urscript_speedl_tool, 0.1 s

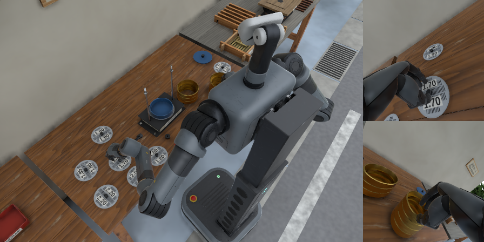R 259 1136 1064, -13 93 35, -38 -37 85, 22, tips 17 27 123, 25 66 125, 6 65 125, -14 66 121. L -311 1223 647, 0 100 1, 92 0 -40, 27, tips 17 -25 124, 25 -69 125, 6 -69 124, -15 -69 121. Base. Camera 1274, 0 82 58, 100 0 0

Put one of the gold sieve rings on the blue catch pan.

speedl(in_tool([0.001, -0.022, 0.059, 0.00, 0.00, 0.00]), a=5) # right
rq_move(196) # right
set_thumb([0.000, 0.000, 0.000]) # right
set_index([0.000, 0.000, 0.000]) # right
set_middle([0.000, 0.000, 0.000]) # right
set_ring([0.000, 0.000, 0.000]) # right
speedl(in_tool([0.000, 0.000, 0.000, 0.00, 0.00, 0.00]), a=5) # left
rq_move(182) # left
set_thumb([0.000, 0.000, 0.000]) # left
set_index([0.000, 0.000, 0.000]) # left
set_middle([0.000, 0.000, 0.000]) # left
set_ring([0.000, 0.000, 0.000]) # left
set_base([0.000, 0.000, 0.00])
